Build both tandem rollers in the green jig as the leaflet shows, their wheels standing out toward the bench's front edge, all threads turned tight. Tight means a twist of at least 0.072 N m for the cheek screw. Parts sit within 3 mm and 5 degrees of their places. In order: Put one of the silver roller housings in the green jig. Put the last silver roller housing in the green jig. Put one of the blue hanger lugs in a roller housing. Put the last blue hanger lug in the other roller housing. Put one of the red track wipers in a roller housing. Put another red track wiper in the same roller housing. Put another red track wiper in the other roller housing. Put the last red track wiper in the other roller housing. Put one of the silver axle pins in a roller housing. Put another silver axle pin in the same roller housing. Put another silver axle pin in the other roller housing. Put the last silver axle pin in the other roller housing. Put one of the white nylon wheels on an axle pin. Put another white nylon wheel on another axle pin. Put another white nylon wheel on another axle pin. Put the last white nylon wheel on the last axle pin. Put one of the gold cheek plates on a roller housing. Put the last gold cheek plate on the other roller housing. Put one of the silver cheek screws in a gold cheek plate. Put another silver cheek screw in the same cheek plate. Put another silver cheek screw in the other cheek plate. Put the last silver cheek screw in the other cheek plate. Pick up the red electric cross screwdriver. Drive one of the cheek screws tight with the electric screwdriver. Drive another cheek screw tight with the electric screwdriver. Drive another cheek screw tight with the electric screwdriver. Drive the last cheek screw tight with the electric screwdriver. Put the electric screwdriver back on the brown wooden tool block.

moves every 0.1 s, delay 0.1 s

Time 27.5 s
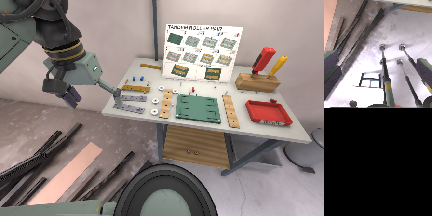C550 R452567311500600500600500493120e417544237 E504549

hold
E490497
E465489
E437480
E420475
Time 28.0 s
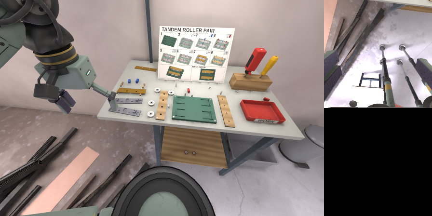C548 R444567305500600500600500504120e417544227 E497547

E425476
E449484
hold
hold
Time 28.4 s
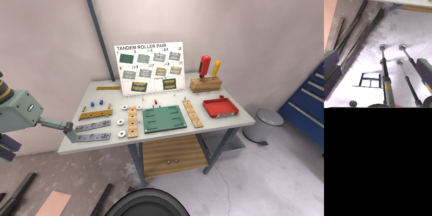C543 R427569287500600500596500529120e420546206 E483543

hold
hold
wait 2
R496513514500518500460e497498508
R492526529500536500460e493496517
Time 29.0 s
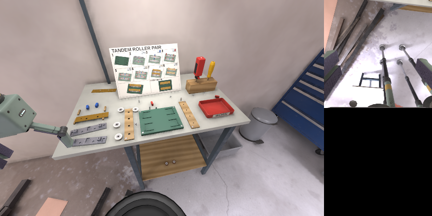C543 R426569286500600500595500530120e421546205 E482543

R490531535500544500460e485506525
R491530535500544500460e484508526
R491531535501545500460e483513529
R491531535501545501460e485512528
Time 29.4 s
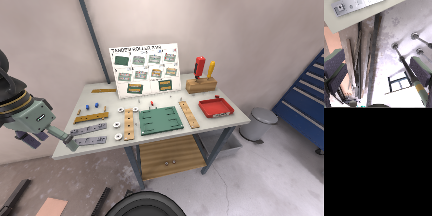C543 R422581300501600499596499473101e416547214 E482543

R490532535501545501460e487512529
R490531535501545501466e486518531
R490531536501544500500e485525533
R491531535501543500500e491512529
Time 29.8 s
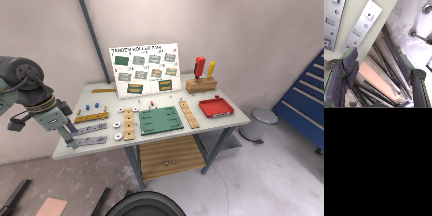C543 R418596316500600500553499415060e408556231 E482543

R493530527501534501500e495507521
R495525517501523501500e496510513
R497516509501512501500e497509507
Re499504502
